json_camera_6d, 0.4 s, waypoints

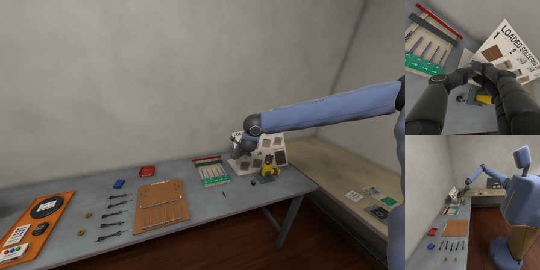R 220 104 897, 8 25 96, 74 -66 11, 0, tips 0 -8 176, 15 7 177, -15 11 178. Base. Head -16 27. Camera 1523, 0 -89 -46
{"arm": {"position": [0.220, 0.104, 0.897], "rotation": [-0.666, -0.706, 0.242, 0.742, -0.661, 0.111], "gripper": 0.000, "thumb": [0.000, -0.008, 0.176], "index": [0.015, 0.007, 0.177], "middle": [-0.015, 0.011, 0.178]}, "base": [0.000, 0.000, 0.000], "head": [-0.277, 0.469]}

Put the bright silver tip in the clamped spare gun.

{"arm": {"position": [0.369, 0.075, 0.894], "rotation": [-0.570, -0.751, 0.332, 0.796, -0.605, -0.002], "gripper": 0.000, "thumb": [0.000, -0.005, 0.175], "index": [0.015, 0.006, 0.177], "middle": [-0.015, 0.005, 0.176]}, "base": [0.000, 0.000, 0.000], "head": [-0.277, 0.468]}
